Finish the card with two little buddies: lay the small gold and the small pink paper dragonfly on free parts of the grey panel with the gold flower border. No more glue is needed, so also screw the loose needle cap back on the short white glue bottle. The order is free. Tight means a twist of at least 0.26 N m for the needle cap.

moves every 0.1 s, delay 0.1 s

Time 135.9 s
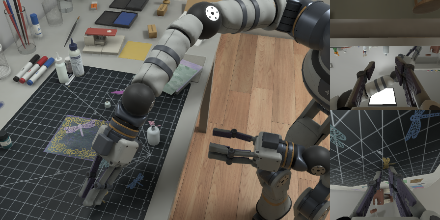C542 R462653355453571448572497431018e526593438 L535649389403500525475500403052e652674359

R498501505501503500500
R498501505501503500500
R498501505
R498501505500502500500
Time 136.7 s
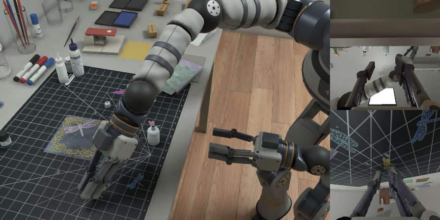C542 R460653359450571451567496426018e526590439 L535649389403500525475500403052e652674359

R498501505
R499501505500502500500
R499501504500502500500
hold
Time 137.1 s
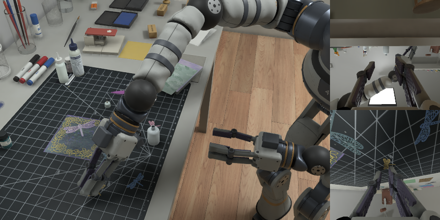C542 R460652361448571453564497423018e526588439 L535649389403500525475500403052e652674359

hold
hold
R500501498
R501501495500499501500
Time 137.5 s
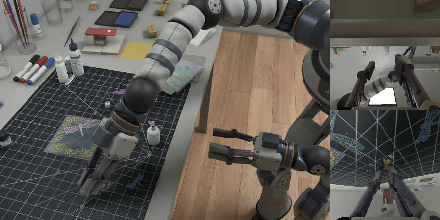C542 R460652361448572454564497423018e526588439 L535649389403500525475500403052e652674359

R499500492499498501500
R496500490499497501500
R492500492499497502500
R490501494499498502500
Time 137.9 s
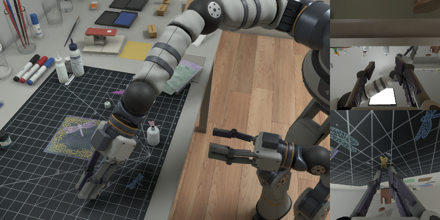C542 R458652358448570451566497425018e526592438 L535649389403500525475500403052e652674359

R489501497498498502500
R491501501
R492501504499498501500
R494501504499498501489
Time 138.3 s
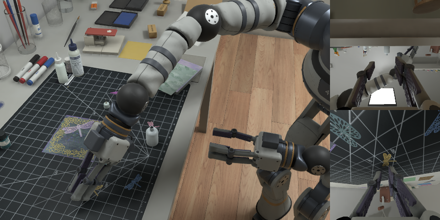C542 R455653357448569449568497427018e526595437 L535649389403500525475500403052e652674359

R495501504
hold
hold
hold
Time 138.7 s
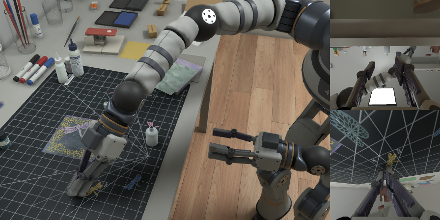C542 R454653359449568448569497428004e525596439 L535649389403500525475500403052e652674359

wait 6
R500501501
R501501502501500499500
R502501503
R502501503501500499500
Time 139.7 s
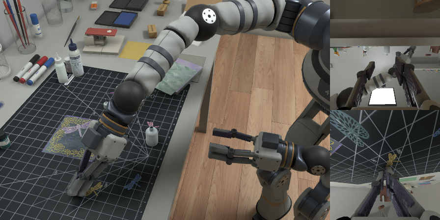C542 R454653359449569448569497428004e525595439 L535649389403500525475500403052e652674359

R502502503501500499500
R502502503501500499500
R503501503502500499500
hold
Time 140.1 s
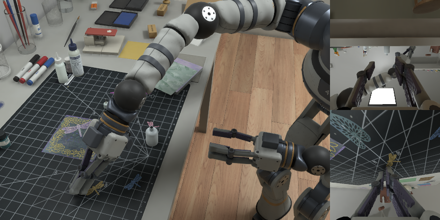C542 R455653360450569449569497428004e525595440 L535649389403500525475500403052e652674359

R501501501
hold
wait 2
R501501502500501499500
R502501503501502498500
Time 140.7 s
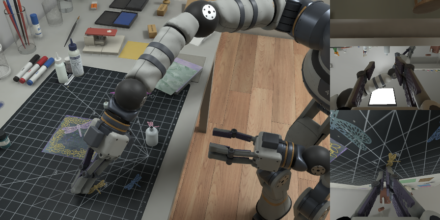C542 R455653360450570450569497428004e525593440 L535649389403500525475500403052e652674359

R503501504502503498500
R503501504503503497500
R502501505503503497500
R502502504502503497500
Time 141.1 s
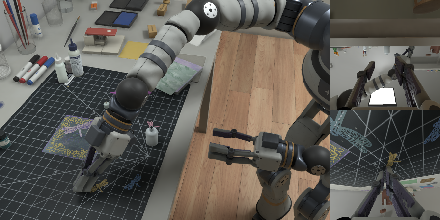C542 R456653362451573454566497425004e525592440 L535649389403500525475500403052e652674359

R502502504502503497500
R503501504502503497500
R503502505503503497500
R503502505503503497500
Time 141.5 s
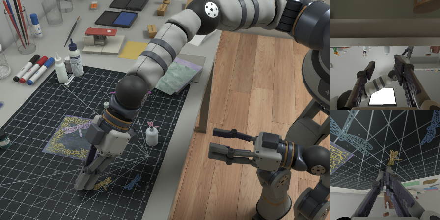C542 R457653363452576458562496422004e526591439 L535649389403500525475500403052e652674359

R503502505503504497500
R503501505502504497500
R503501505502504497500
R502501505502504497500
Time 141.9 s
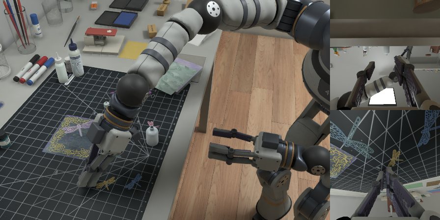C542 R458653365453580463558496419004e526590438 L535649389403500525475500403052e652674359

R502501504502503498500
R503501504502503498500
R503501505502503498500
R503501505501503497500
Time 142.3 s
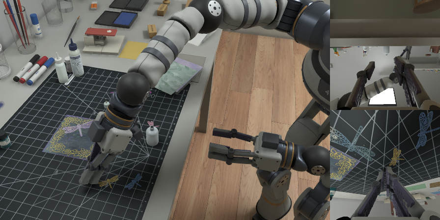C542 R459653367454582467554497416004e527589438 L535649389403500525475500403052e652674359

R503501505501503497500
R503501504502503497500
R503501504502503497500
R503501504502503498500
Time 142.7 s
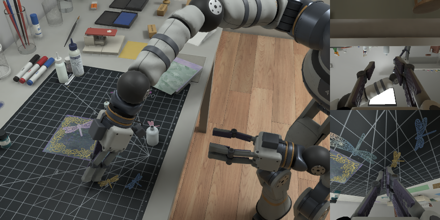C542 R461653369455585471550496413004e527589438 L535649389403500525475500403052e652674359

R503501504502503498500
R504501504502503498500
R503501504501503497500
R503501505501503497500
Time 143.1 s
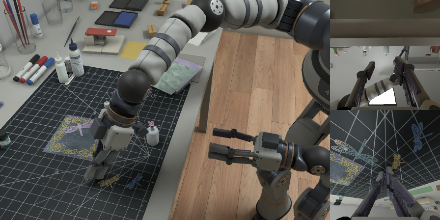C542 R462653370457586474546497411004e527588437 L535649389403500525475500403052e652674359

R502501504501502498500
hold
hold
hold
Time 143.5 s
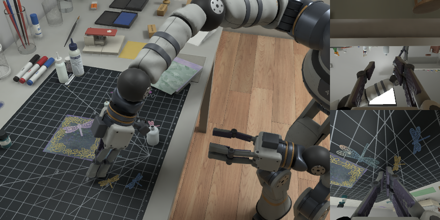C542 R463653372458588476544496410004e527588437 L535649389403500525475500403052e652674359

R500497498500498500500
R500495496499496501500
R498495491498490503500
R497498487497485505500
R497500484496482505500
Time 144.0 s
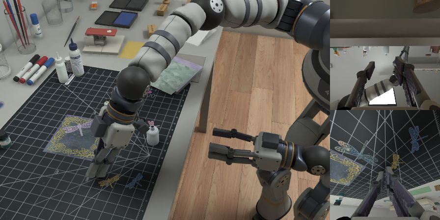C542 R462652370459587472550496413004e527588438 L535649389403500525475500403052e652674359

R497500484496482505500
R497501488497487504500
R498502493498492503500
R499502497
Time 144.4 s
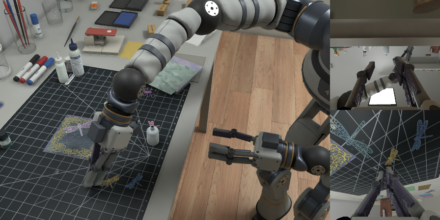C542 R461652364461583459569497427004e526592439 L535649389403500525475500403052e652674359

hold
hold
hold
R500501500500499500500
R500502500
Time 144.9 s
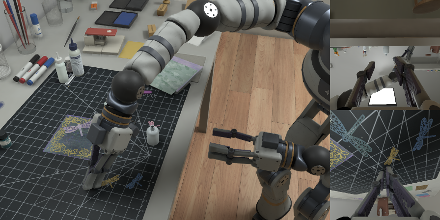C542 R461652363461582457571497430004e525593439 L535649389403500525475500403052e652674359

R500503500
R500503500
R501503501
R502502502501500499500
